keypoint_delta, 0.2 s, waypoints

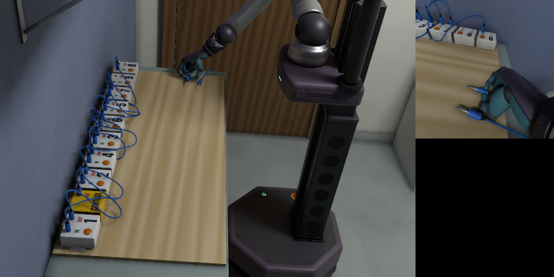R 1 1096 1785, -12 90 -42, -97 0 26, 2, tips 17 34 106, 18 58 107, 6 44 63, -10 41 57, -22 41 52. Base. Camera 1111, 5 61 79, 100 -7 0

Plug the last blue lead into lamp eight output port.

R492468496506506511515506506t500505498i501493496m500500500r499501499l500501499 B500500500
